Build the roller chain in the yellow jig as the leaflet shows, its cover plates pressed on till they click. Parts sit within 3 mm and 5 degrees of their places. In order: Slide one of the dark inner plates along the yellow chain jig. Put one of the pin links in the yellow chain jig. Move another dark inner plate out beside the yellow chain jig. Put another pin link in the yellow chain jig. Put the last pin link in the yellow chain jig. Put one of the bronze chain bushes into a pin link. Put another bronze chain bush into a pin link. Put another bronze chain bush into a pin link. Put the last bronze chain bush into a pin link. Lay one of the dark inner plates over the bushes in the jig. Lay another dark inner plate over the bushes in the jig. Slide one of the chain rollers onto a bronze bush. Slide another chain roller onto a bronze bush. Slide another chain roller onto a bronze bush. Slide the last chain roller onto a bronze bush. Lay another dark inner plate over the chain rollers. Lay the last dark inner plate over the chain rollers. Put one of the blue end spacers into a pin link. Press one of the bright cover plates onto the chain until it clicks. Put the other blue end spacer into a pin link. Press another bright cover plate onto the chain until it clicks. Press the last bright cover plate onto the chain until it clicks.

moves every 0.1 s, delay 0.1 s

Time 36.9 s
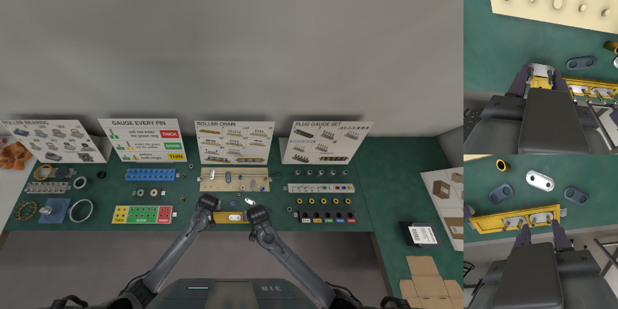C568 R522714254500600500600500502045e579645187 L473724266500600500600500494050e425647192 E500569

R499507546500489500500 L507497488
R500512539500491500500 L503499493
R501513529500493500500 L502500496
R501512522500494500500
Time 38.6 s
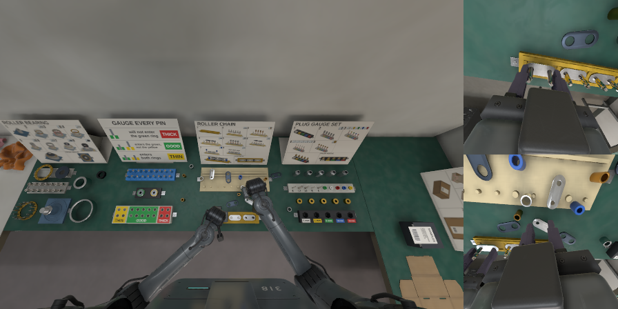C568 R523718282500600501597500525029e562650202 L481725253500600500600500499050e420646191 E500569

R500500500 L501508498
L500506499
hold
hold
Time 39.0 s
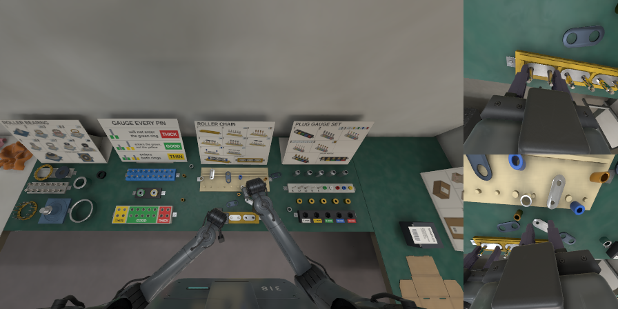C568 R523718282500600501597500525029e562650202 L482729251500600500600500499050e421646191 E500569

hold
L500500500500500500510
L500500500500500500508
hold
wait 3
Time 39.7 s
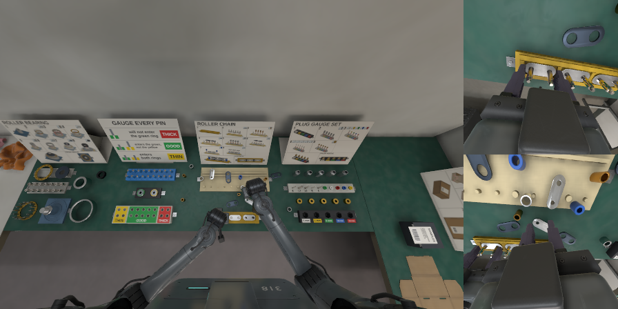C568 R523718282500600501597500525029e562650202 L482729251500600500600500499058e421646191 E500569

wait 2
R496501500 L500495500
R490502500 L500487500
R482504500 L500477501
R476505500 L498469501500500500471
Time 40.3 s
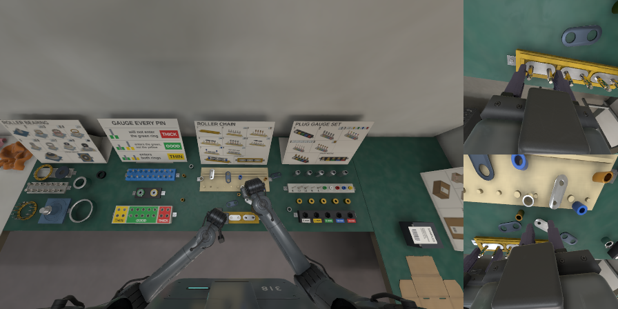C568 R520719282500600500597500525029e562650202 L482726251500600500600500499058e420646191 E500569

R476505500 L489466505
R479504500 L477468510
R485503500 L463480517
R491502500 L451493521
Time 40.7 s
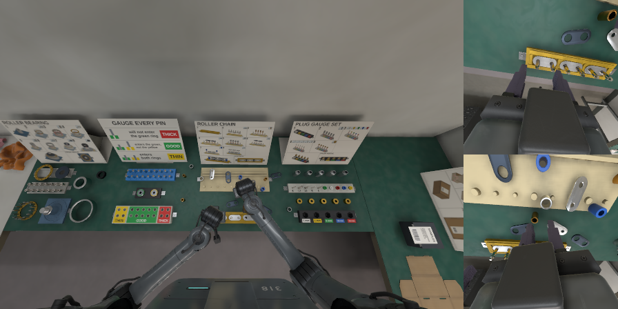C568 R511721282500600501597500525029e559650207 L477712254500600501600500499048e414645190 E500569

L446500522
L445502523
L446505524
L448510523500499501500
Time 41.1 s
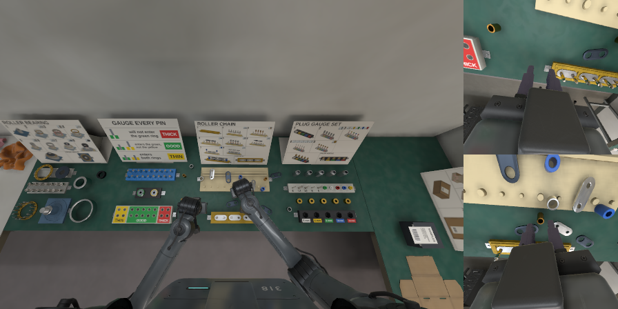C568 R508721282500600501597500525029e558650208 L455711263501600500600499499029e424643179 E500569

L455515519
L463518516
R500500500 L472518512
L479515509
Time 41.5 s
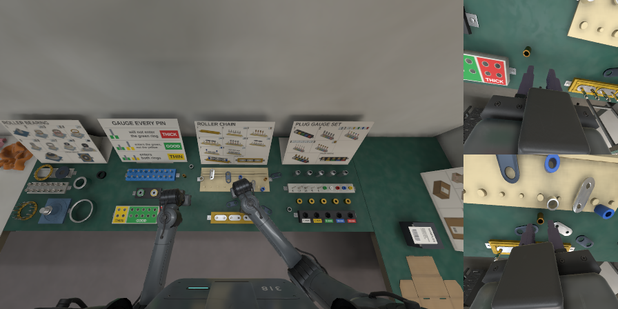C568 R508721282500600501597500525029e558650208 L435716272500600500600500500029e437645183 E500569

L485510506
L491505504
L496502502
hold
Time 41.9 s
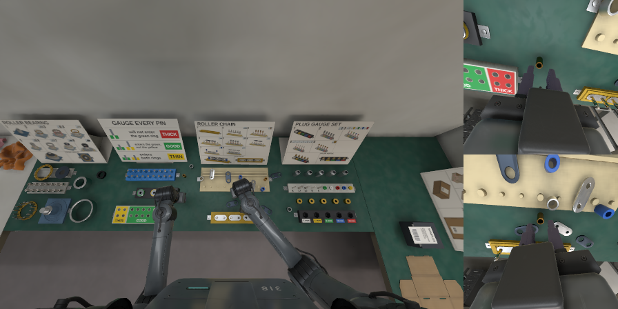C568 R508721282500600501597500525029e558650208 L428721275500600500600500500029e439647187 E500569

hold
hold
hold
R499504500 L500504500
R499508500499499500500 L499509500
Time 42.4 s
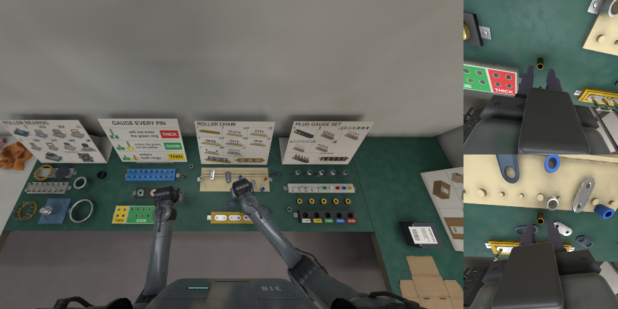C568 R508721282500600501597500525029e558650208 L428721275500600500600500500029e439647187 E500569

R500513500 L499514500
R500517500 L499517501
R500517500 L500517500
R500514500 L500514500
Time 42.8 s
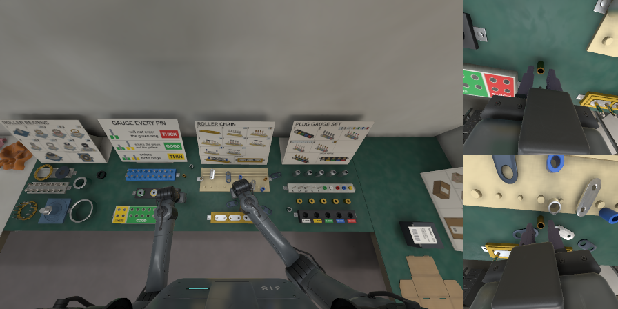C568 R508727282500600499597500526029e556650208 L427727275500600500600500500029e439647188 E500569

R500510500 L500509500
R500506500 L500506500
hold
hold
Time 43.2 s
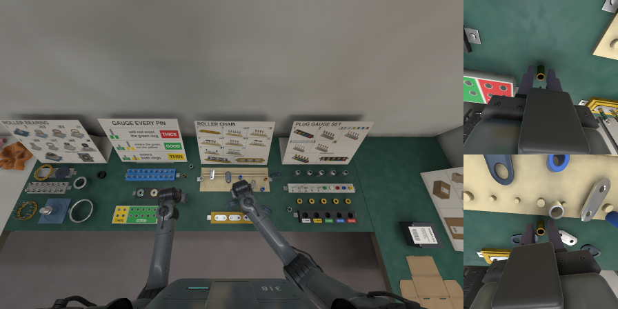C568 R508732282500600500597500526029e554650209 L427732275500600500600500500029e439647190 E500569

R499500500500500500481 L501500501500500499481
hold
R500500500 L500500500500500500500
hold
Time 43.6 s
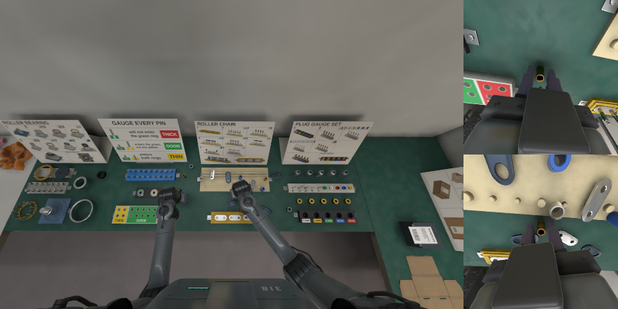C568 R508732282500600500597500526029e554650209 L427732275501600500600499500029e440648190 E500569

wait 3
R500500500500500500494 L500500500500500500493
hold
hold
R500495500 L501493500
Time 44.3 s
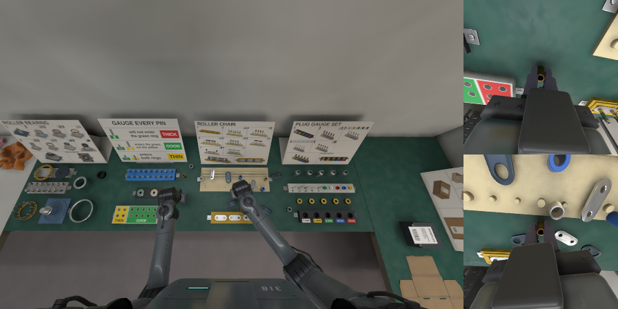C568 R508732282500600500597500526016e554650209 L427732275500600500600500500016e440648190 E500569

R500489498 L504486499
R500482491 L515480497
R500476482 L529477495
R500475470 L543477493
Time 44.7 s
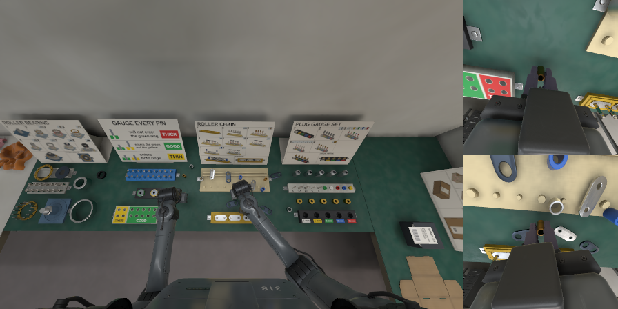C568 R508727280500600500597500526016e556650207 L430726275500600500600500500016e439647187 E500569

R499478461 L552478492
R499481460 L551481491
R499483466 L546484492
R499486473 L537487494
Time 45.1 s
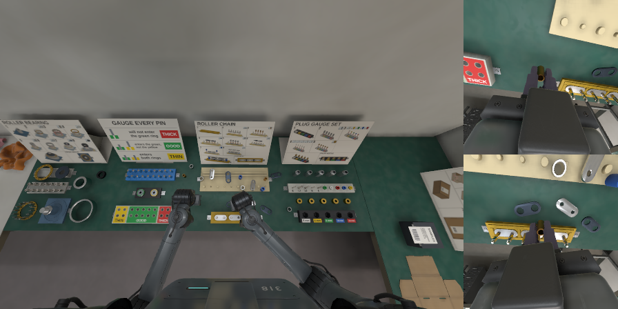C568 R508718267500600500597500526016e567649200 L448718271500600500600500500016e429646185 E500569

R499489479 L528489495
R499493486 L519492498
R500496492 L511496499
R500498497 L505498500
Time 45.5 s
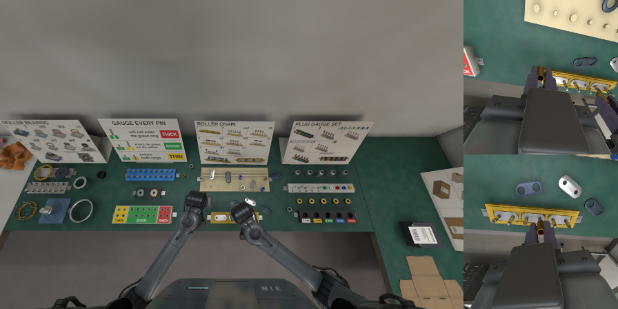C568 R507712256500600500597500526016e575648198 L463712268500600500600500500016e423646189 E500569

hold
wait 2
R500500500
hold
hold
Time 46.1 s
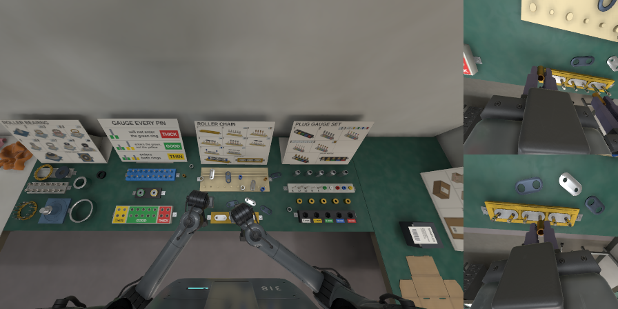C568 R507711255500600500597500526016e575648197 L465711268500600500600500500016e423646189 E500569

R500503495
R500506491
R500510490
R499512493
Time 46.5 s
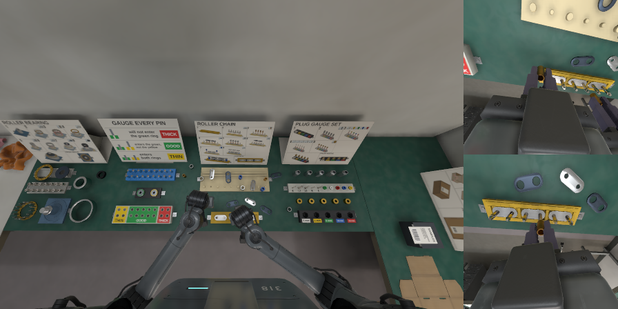C568 R507713252500600500597500526016e576647197 L465711268500600500600500500016e423646189 E500569

R499511496
R500511499
R500513500
R500515500
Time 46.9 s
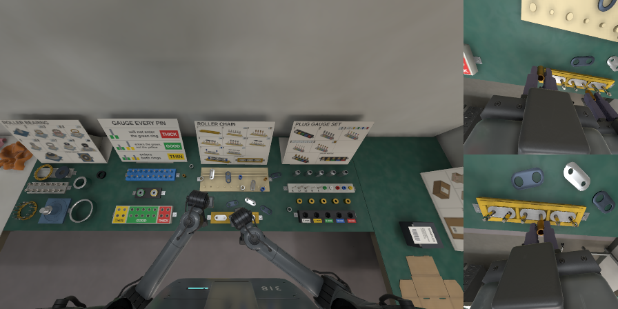C568 R507719251500600500597500526016e575647195 L465711268500600500600500500016e423646189 E500569

R500516500
R500516500
R500513500
R500508500
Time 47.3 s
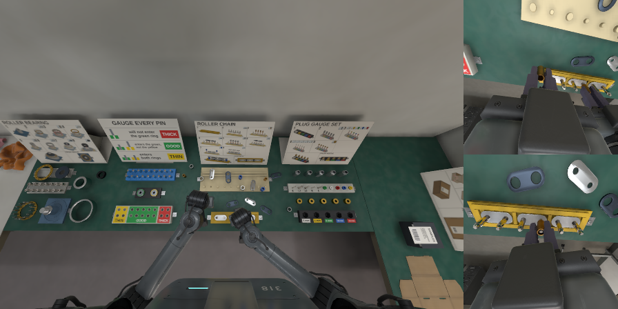C568 R507726251500600499597500526016e572647193 L465711268500600500600500500016e423646189 E500569

R500504500
R500501500
hold
hold
R500500500500500500510
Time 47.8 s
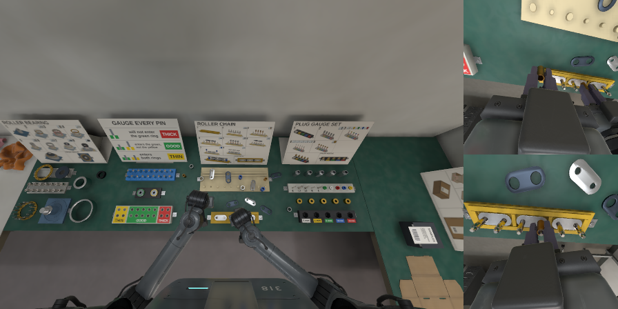C568 R507727251500600500597500526016e571648193 L465711268500600500600500500016e423646189 E500569

R500500500500500500508
hold
hold
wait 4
R500494500
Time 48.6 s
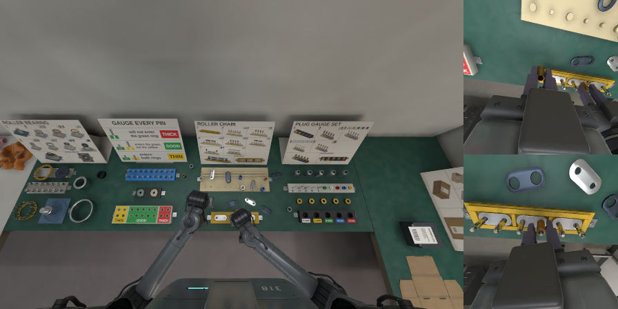C568 R507727251500600500597500526024e571648193 L465711268500600500600500500016e423646189 E500569

R500486500 L501500500
R501475501 L504500497
R504467504500500500505 L508500493
R513469517 L516500487
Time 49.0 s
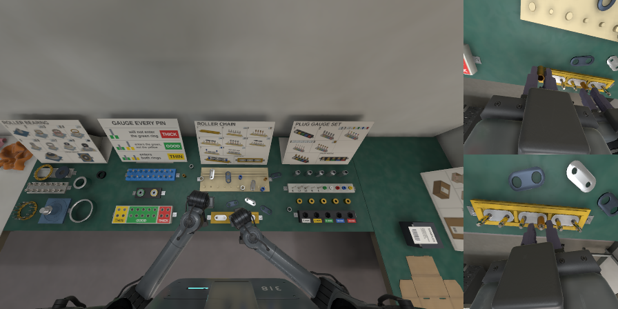C568 R507721251500600500597500526024e574647194 L466712268500600500600500500016e423646189 E500569

R523476531 L523500482
R531487542 L527500479
R536496547 L527500479
R538500549 L523501481500500501500
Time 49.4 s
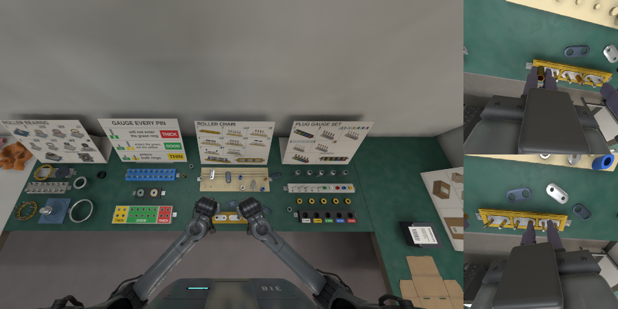C568 R516710263499600500597501526029e573647194 L475712260500600500600500500016e418646192 E500569

R538501550 L518500485
R538503550 L512500491
R537506547 L508500494
R532511541
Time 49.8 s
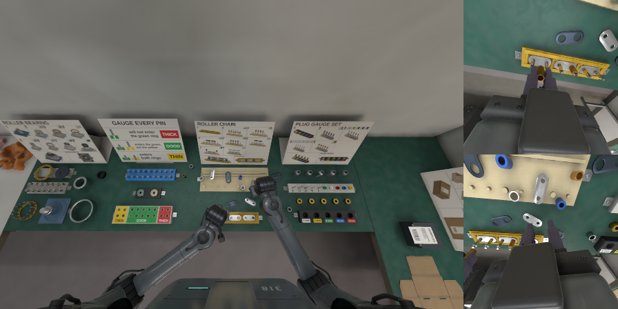C568 R531711282499600499597501526029e562649200 L482712254499600501600501500016e415646197 E500569

R526515536501500499500
R520515528 L500500500
R517512521
R511509514
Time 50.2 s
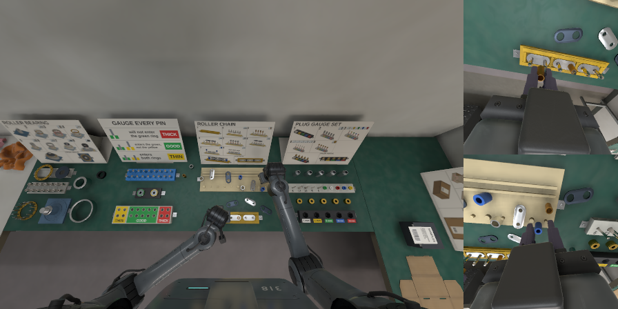C568 R545717300500600500597500526029e558650212 L484712253499600500600501500016e415647197 E500569

R506506508
R503502504
hold
R500500500
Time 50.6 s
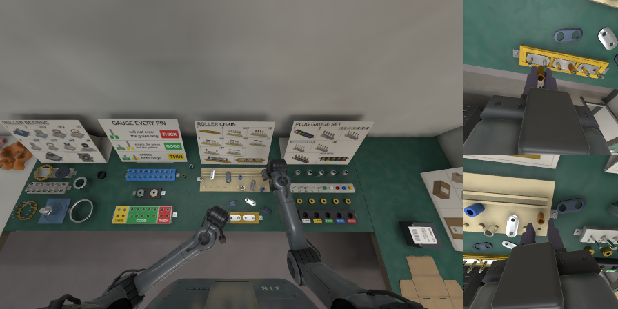C568 R549720304500600500597500526029e557650216 L484712253499600500600501500016e415647197 E500569

hold
hold
R500507499 L504502498
R500514499 L508505495
R500518500 L508509495
